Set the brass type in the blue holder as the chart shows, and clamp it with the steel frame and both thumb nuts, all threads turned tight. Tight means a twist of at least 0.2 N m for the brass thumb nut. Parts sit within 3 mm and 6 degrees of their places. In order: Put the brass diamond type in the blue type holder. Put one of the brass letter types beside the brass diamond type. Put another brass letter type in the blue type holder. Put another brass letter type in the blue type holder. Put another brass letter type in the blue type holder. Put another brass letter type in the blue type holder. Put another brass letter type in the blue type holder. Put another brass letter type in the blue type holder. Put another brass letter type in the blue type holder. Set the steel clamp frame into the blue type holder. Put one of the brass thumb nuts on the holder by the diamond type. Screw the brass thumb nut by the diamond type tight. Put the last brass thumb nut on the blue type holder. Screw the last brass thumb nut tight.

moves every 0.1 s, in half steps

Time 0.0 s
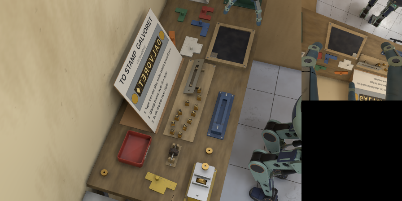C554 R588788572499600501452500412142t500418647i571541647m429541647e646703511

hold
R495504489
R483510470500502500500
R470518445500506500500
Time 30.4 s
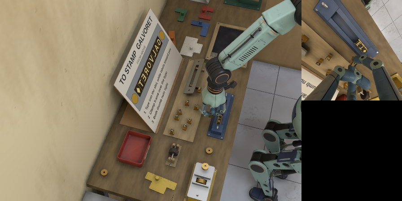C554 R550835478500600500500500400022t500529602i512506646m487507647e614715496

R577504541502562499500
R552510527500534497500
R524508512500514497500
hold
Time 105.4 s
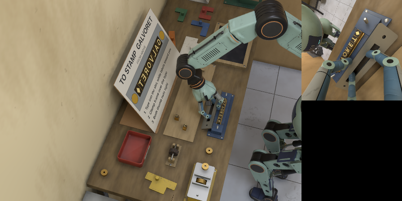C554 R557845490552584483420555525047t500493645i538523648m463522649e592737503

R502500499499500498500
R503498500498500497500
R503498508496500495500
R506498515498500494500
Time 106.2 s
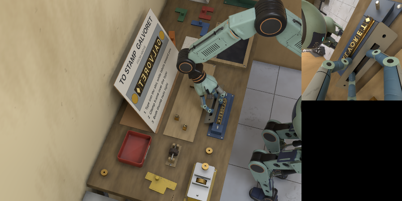C554 R560845498555582482422558524047t500493645i539522648m464522649e592737507

R513500545
R515500544
R515500544
R515500544
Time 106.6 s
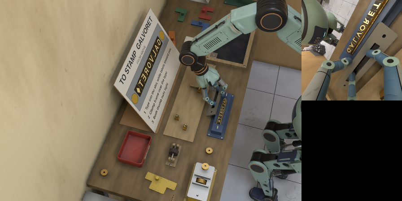C554 R563845508555582482422558524047t500493645i539522648m464522649e594736511

R515500541
R514498539499500498500
R514498537498500497500
R515498534499500496500
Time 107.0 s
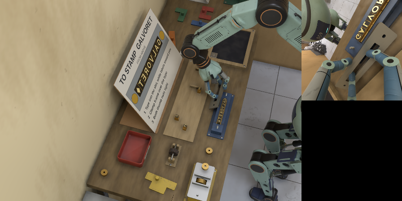C554 R566844516556581481423559524047t500493644i539523648m464522649e595736516

R514498532499500496500
R511498529499500496500t500501502m501496500
R509498523t500503502m503495500
R509500516t500506500m505495500
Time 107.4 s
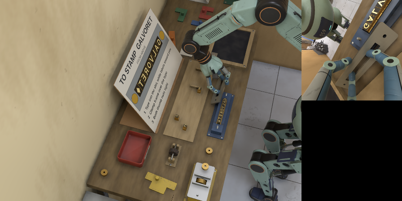C554 R568844521558579481424561524047t500492647i540523648m465521650e595736519

R506500508t500506499m505495500
Rt500507497
R500500500t500506496m504495500
hold
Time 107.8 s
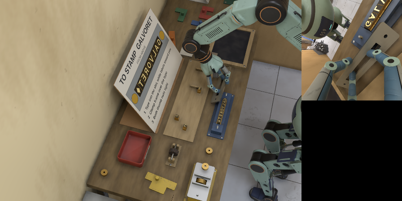C554 R569844522558579481424561524046t500494647i540523648m467522650e596736519

Rt500500498i492495499m505495498
Rt500501497i488493500m513490497
Rt500501496i489493500
Rt500504496i494494500m508492498
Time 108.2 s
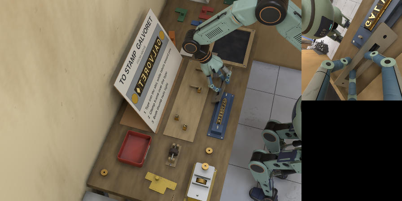C554 R569844522558579481424561524038t500490645i533521649m473518649e596736519

Rt500507496i500495500m501494499
Rt500510497i502495500m497494500
Rt500511498i503495500m496495500
hold
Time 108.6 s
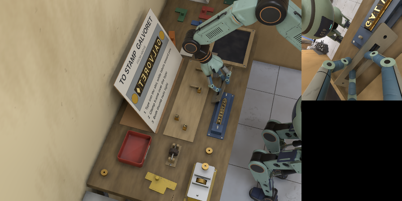C554 R569844522558579481424561524039t500491646i534522649m472518650e596736519

hold
Rt500503498
Rt500504497
Rt500506495
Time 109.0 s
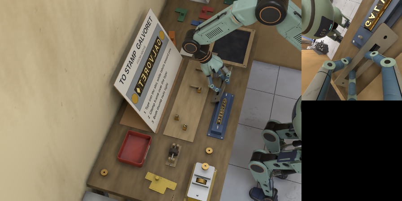C554 R569844522558579481424561524040t500491647i534522649m471518650e596736519

Rt500508493
Rt500514491
Rt500520488m499494500
Rt500519489
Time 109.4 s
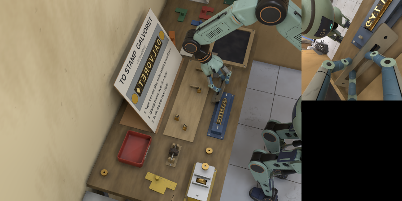C554 R569844522558579481424561524039t500493644i534522649m471519650e596736519

Rt500517490i501493500
R500502500499500498500i501491500m500491499
hold
hold
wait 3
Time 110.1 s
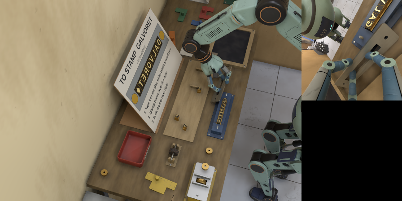C554 R569844522558579480425561524039t500494644i534523649m471520650e596736519

R498498501
R498494501
R500490500
R502488499
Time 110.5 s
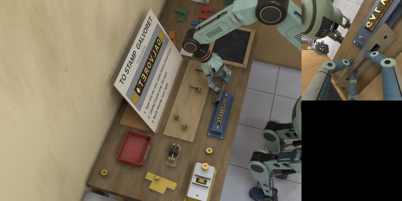C554 R569843522558579480425561524039t500496643i534524649m471522650e596736519

R500490500
hold
hold
hold
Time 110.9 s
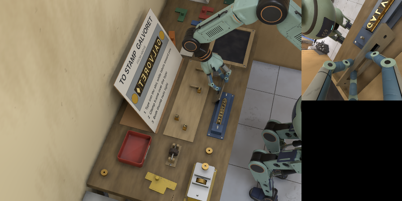C554 R569842522558579480425562524039t500497643i535524650m471523650e596735519

R499484498
R497468500
R489460508
R479464515500504500500
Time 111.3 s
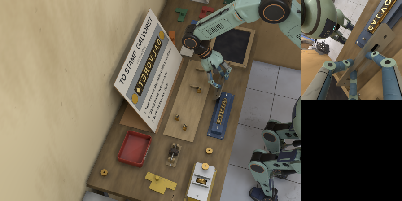C554 R568836523558579480425562524039t500497643i535524650m471523650e598733519

R468476524500508500500
R461492528500510500500
R458498531502510499500
R458498531503512500500
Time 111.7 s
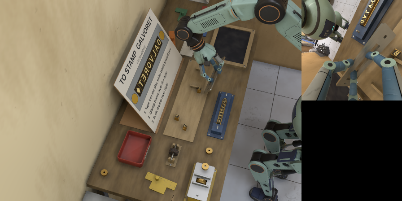C554 R561833528557579477426562528039t500497643i535524650m471523650e595738522

R458500528501512502500
R458500531500512500500
R458500531500510500500
R460502527500508500500
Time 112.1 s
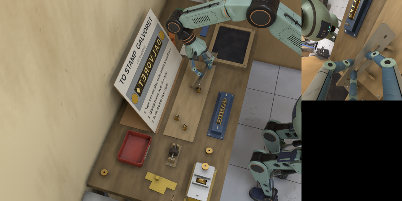C554 R551833535555579472430562535039t500497643i535524650m471523650e591747526

R470506520
R482512513
R492508506
R497502502
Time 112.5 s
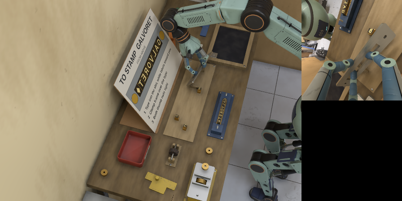C554 R546835538555578471431562537039t500497643i535524650m471523650e588753528

hold
hold
R502502506502502503500
R504504512
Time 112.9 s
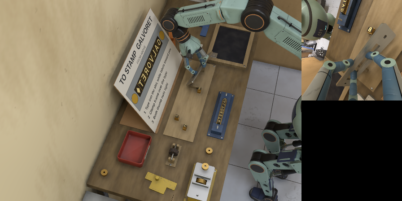C554 R546835538554579471430561537039t500497643i535524650m471523650e588753528

R505506511504500505500
R505510506505500506500
R506510501505500511500
R508508497509500516500
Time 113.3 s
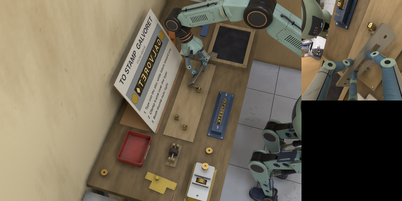C554 R547838540550583473427557539039t500497643i535524650m471523650e590749528

R508506494513500521500
R508508494512500523500
R506510495513500525500
R506512495516500528500
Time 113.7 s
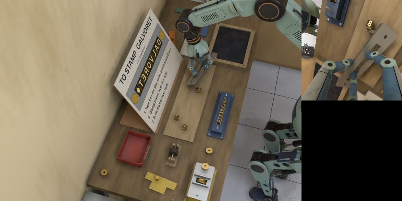C554 R549840539533593483418537545039t500496643i535524650m471522650e597737525

R506514495517500530500
R506514495517498530500
R505514496517498530500
R505514496518500531500
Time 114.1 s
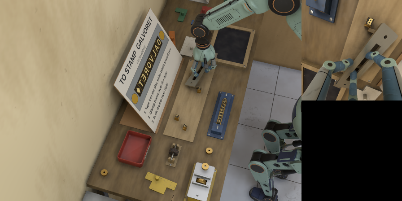C554 R549843539511599496413511547039t500496643i534524649m471522650e605726521

R504514495517500530500
R502512496516500528500
R500510497512500523500
R499510498511500519500
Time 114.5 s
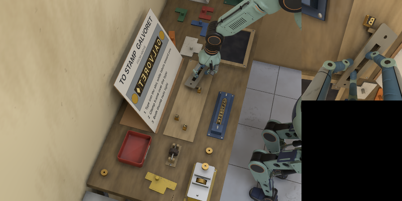C554 R549846538491599507413489547039t500496643i534524649m471522650e611720517

R498506501507500512500
R500504500503500508500
R500502500502500503500
hold
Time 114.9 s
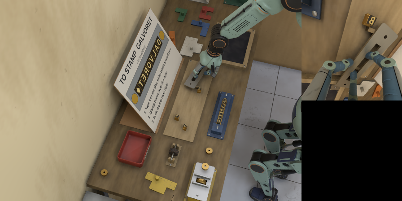C554 R549847538485598510414482547039t500496643i534524649m471522650e613719517

hold
Rt500499498
Rt500492498
Rt500492498
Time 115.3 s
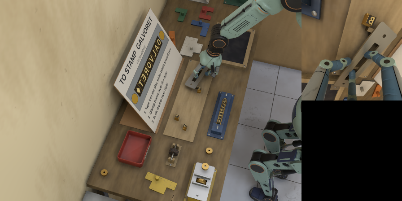C554 R549847538485598510414482547040t500488643i534519649m471517650e613719517

Rt500492498i499494499
Rt500492497i496495499m504495498
Rt500492497i494496499m506495498
Rt500488500i493496499
